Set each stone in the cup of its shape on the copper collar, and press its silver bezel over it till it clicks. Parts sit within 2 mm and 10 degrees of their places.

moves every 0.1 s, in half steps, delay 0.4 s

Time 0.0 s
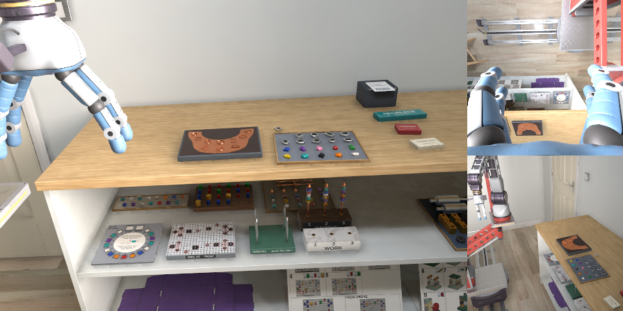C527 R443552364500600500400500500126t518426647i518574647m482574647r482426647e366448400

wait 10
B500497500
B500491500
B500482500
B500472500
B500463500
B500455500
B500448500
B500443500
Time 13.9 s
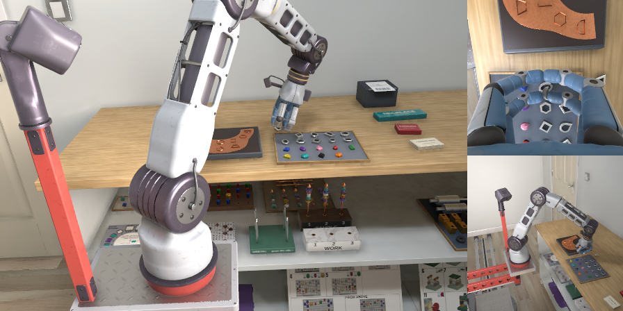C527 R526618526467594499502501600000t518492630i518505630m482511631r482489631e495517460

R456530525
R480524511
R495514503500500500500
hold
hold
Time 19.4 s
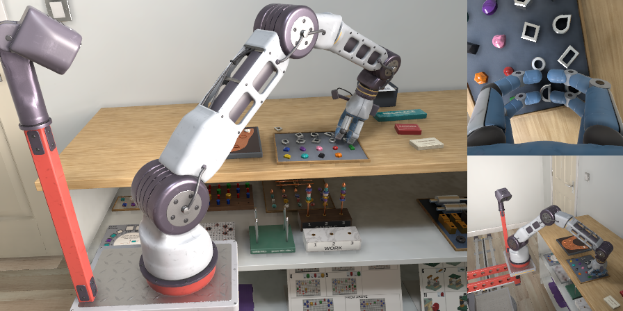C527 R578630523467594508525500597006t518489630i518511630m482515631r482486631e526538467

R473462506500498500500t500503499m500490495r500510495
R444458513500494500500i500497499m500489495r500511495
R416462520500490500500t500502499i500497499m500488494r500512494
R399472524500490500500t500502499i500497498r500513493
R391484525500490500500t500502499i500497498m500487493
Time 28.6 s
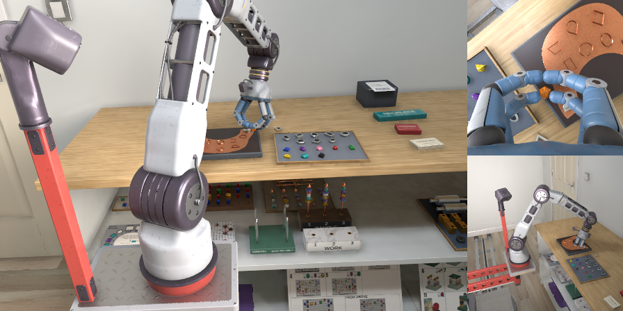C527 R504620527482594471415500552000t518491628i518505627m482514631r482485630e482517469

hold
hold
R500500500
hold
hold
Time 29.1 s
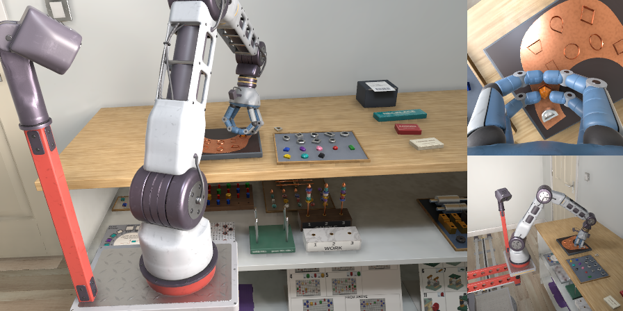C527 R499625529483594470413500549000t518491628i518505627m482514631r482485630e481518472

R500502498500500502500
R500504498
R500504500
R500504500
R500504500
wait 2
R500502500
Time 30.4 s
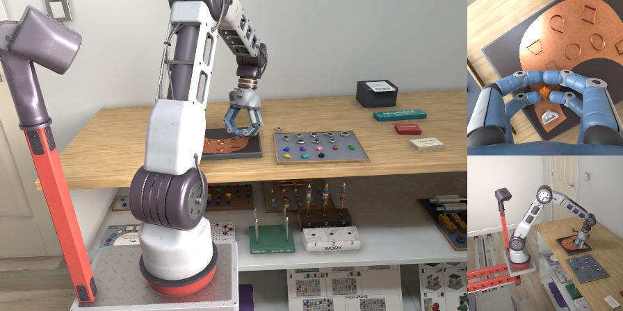C527 R499626529482594471413499549000t518491628i518506627m482514630r482485630e481518472

R534466494500480500500t500496501m500505500
R565462489500458500500
R599474483500436498500t500500499
R622492478500422498500
R630510478500416498500
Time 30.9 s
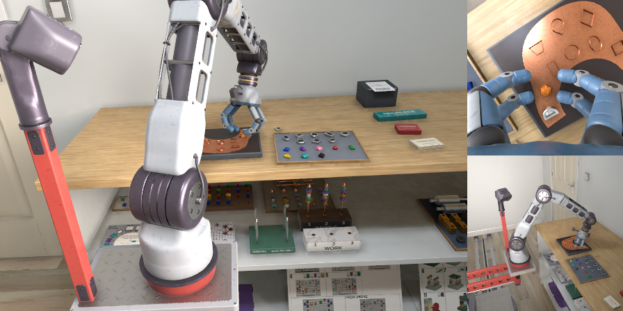C527 R502622528484594470410499544037t518473632i518526631m482526631r482473631e481518470

R628524478500416498500
R611534482500426498500
R588536488501442498500
R554530494501464496500
R524522497501482498500
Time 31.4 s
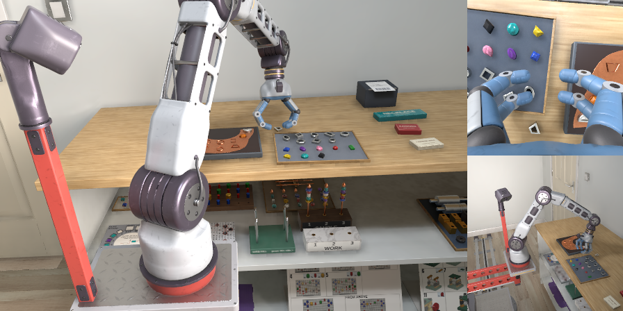C527 R531620523505594466401499483038t518473631i518527631m482527631r482473631e487518470

R506512501501492498500
R502504500
hold
hold
R500510500t500502500i500498500m500498500r500502500
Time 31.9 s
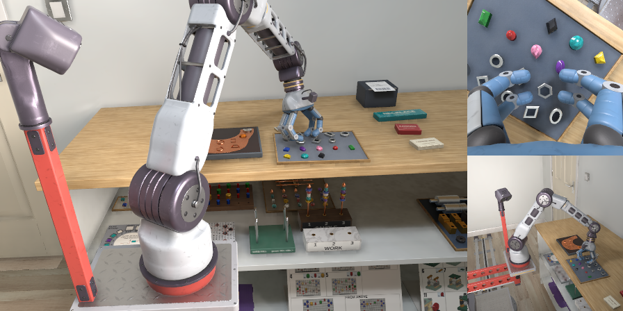C527 R548627520518594471415500447038t518473631i518527631m482527631r482473631e493520470

R500518500t500506500i500494500m500495500r500505500
Rt500509500i500491500m500492500r500508500
Rt500510500i500489500m500490500r500510500
Rt500508500i500494500m500489500r500511500
Rt500506500i500494500m500495500r500505500
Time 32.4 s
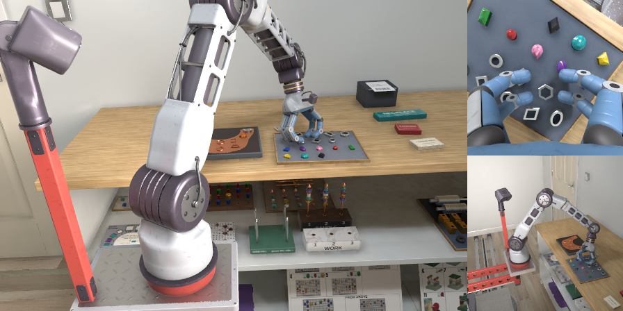C527 R548629520518594471415501447034t518475631i518525631m482525630r482474631e493521470

Rt500494499i500498499m500499499r500501499
Rt500495498i500495497m500495496r500505496
hold
Rt500503499i500494498m500491497r500509497
Ri500495499
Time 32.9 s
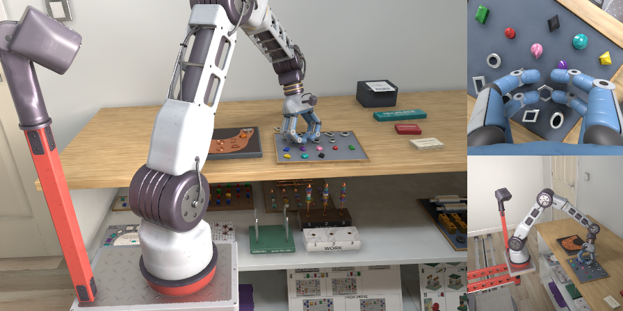C527 R548630520518594472415501447013t518485631i518514631m482518631r482482631e493521470

R500492500t500504499i500496499m500490496r500510496
R500480500i500497498m500489495r500511495
R480468503t500502499i500497498m500488494r500512494
R450460507m500487494r500513494
R419460515498502500500t500502499i500497499m500486493r500514493
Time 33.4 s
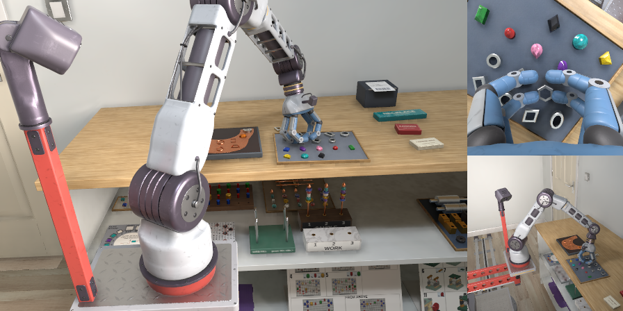C527 R548629520518594471415501447007t518485629i518507628m482517631r482482631e493521470

R393466519
R380476522500502500500t500502499i500497499m500485492r500515492
R377490520500504502500r500516492
R390506520
R409516515
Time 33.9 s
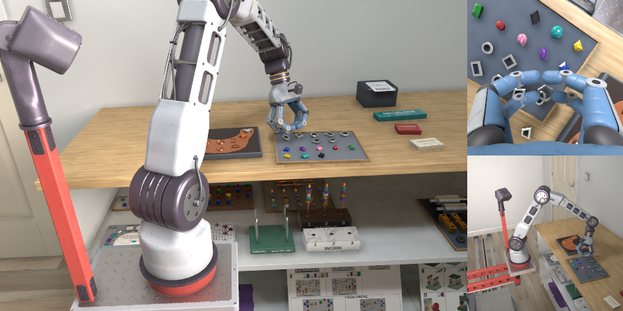C527 R535620523518594471415500448001t518487628i518504626m482517631r482482632e487517467

R439522510
R468520505r500515492
R488514503i500500499
R496506501i500501500
R500502500500502500500r500514492
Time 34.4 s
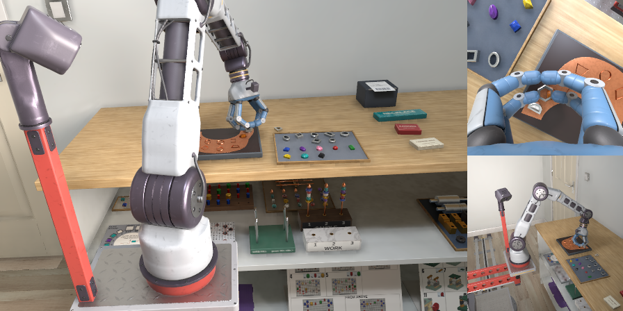C527 R505621528518594471414500449000t518488627i518502625m482517631r482483632e473515468

Rt500500501
Rt500500501i500499500r500515492
Rt500499500
R500502500502500500500t500500499
R500504500504498499500m500486493r500514493
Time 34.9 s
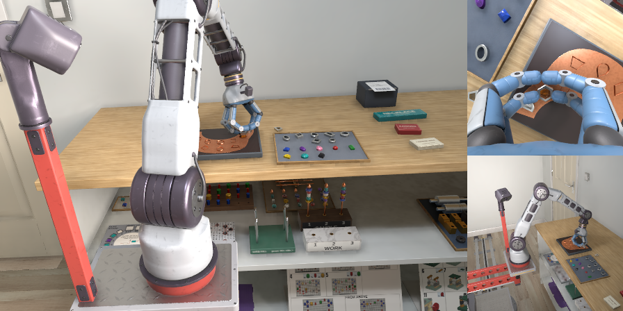C527 R503623529517594470413500450000t518488628i518503625m482517631r482483632e473515469

R500508500
R500510500r500515492
R500514500m500485492
R500514500
R500516500
R500520500
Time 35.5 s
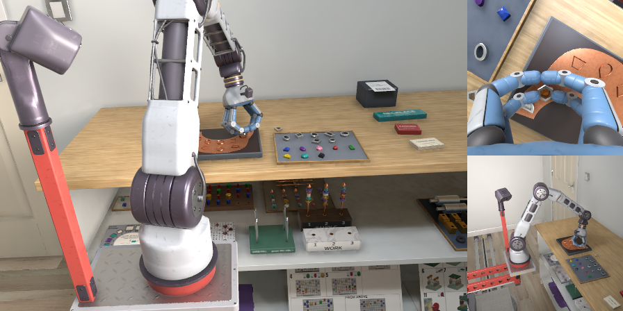C527 R503624529518594472414501449000t518488627i518503625m482517631r482483632e473515468

R500522500500500500500
R500520500t500501500
R500510500
R500496500
R500490500
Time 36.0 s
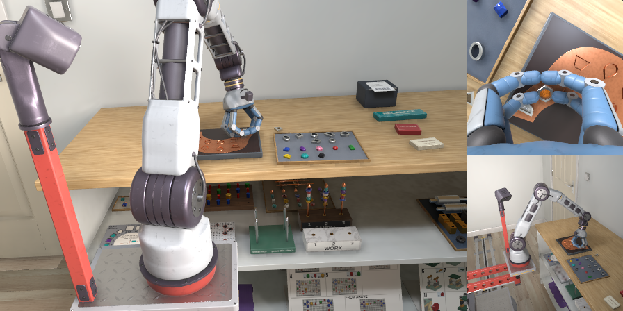C527 R504626529518595473414502449000t518488627i518503625m482518629r482482630e473515469

hold
Rm500485492
hold
Rt500499500m500486492r500514492
Rt500498501i500503501m500488493r500512493
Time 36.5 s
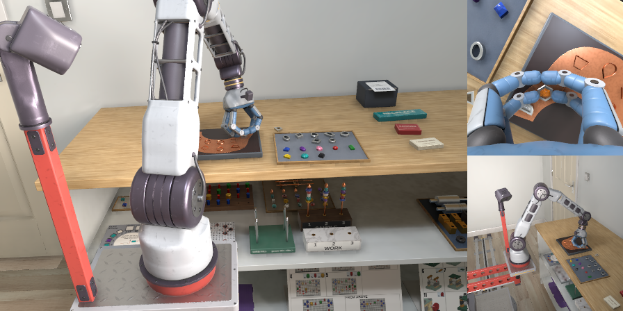C527 R503626529518595473414501449000t518488627i518503625m482517632r482482632e473515469

R502498500t500494502i500510503m500496496r500505496
R502494500t500490503i500518505m500504499r500497498
R502484500t500491503i500518504m500506499r500494499
R515472494m500507500r500493500
R538462485t500498500m500504500
R562466477500502500500r500498500
R583484470
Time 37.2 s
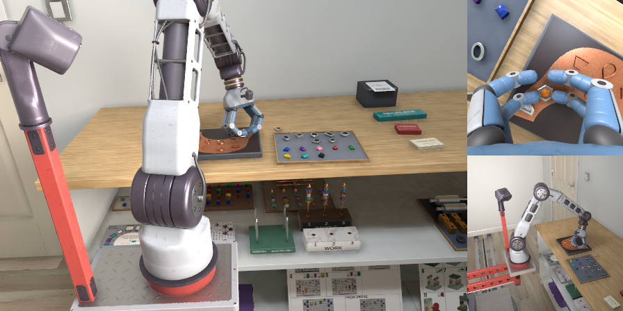C527 R504624529518594472414502449023t518479630i518518630m482520630r482481630e473515468

R595498466498502500500
R596500463
R597500465
R597500465500502498500
R597508465
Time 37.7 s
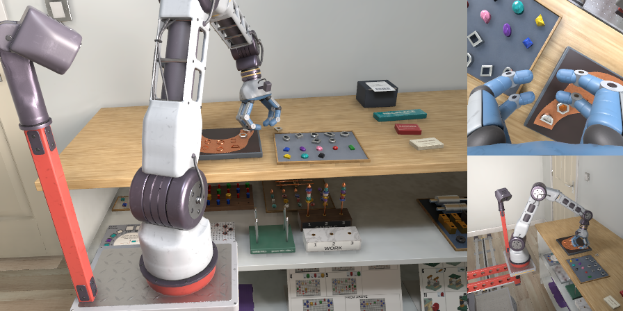C527 R519618523517594472413501450031t518477630i518524630m482524631r482476631e477513463

R597520465
R587530467498502500500
R572536473
R549532482
R524524490
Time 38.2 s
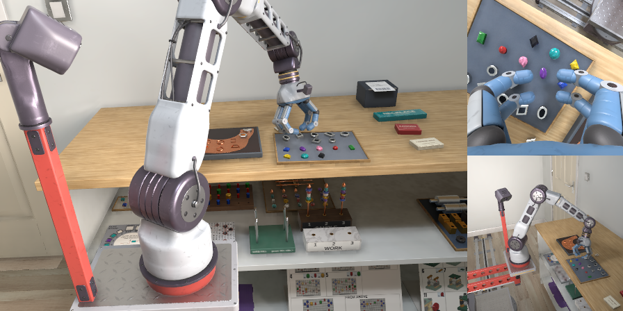C527 R546619512517594471413501451031t518477630i518524630m482524631r482476631e488515461

R507514496500500498500
R502506500
hold
hold
R500502500t500501500
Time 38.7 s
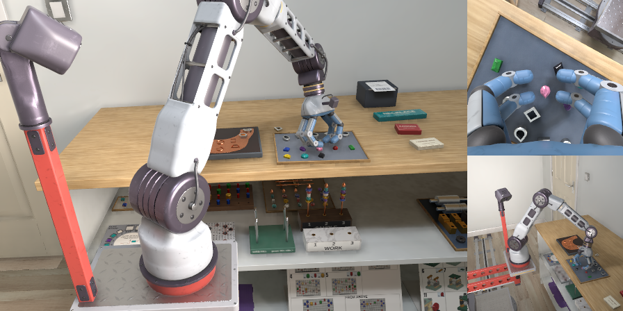C527 R560627507516594470412500452031t518477630i518524630m482524631r482476631e498519464

R498510500t500505500i500496500m500496500r500504500
R498518500500502500500t500508500i500493500m500493500r500507500
Rt500510500i500490500m500490500r500510500
Rt500503500i500495500m500495500r500505500
Rt500498499i500497498m500497498r500503498
Rt500496500i500499500m500499500r500501500
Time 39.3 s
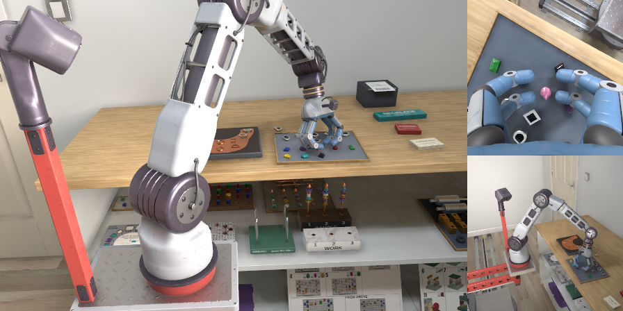C527 R560630507516594470412500453023t518481630i518521631m482521631r482479631e498520465

Rt500501500i500496500m500496500r500504500
Rt500504501i500496501m500496501r500504501
Rt500505500m500499500r500501500
Rt500499500i500499500r500501499
R500500500t500500499i500498498m500496497r500505497
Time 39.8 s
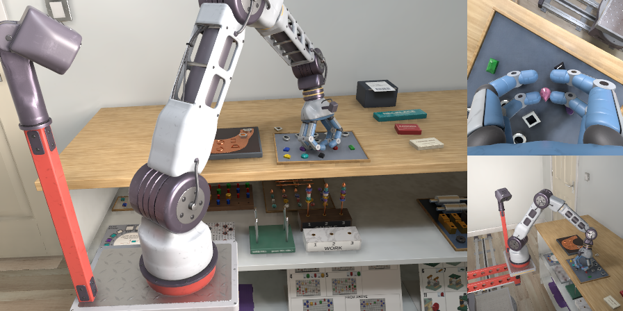C527 R560630507516594470412500453015t518483630i518514630m482514630r482486630e498520465

R500494500t500502498i500495497m500492496r500508496
R500484500t500505497i500493496m500490495r500509495
R490474500500502500500t500503498
R463464500500508500500
R430458500500514500500i500499500
